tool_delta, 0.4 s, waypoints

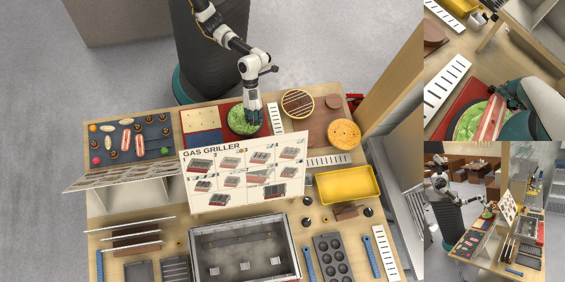R 151 1451 714, 1 100 -1, 16 -2 -99, 96, tips 15 -12 123, 21 106 124, 4 106 125, -13 101 122, -27 97 106. Base. Camera 1538, -2 93 37, 100 2 0

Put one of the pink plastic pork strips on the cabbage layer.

R499500508500500500492t500504502i500495502m500500501r500501500l499504498 B500500500
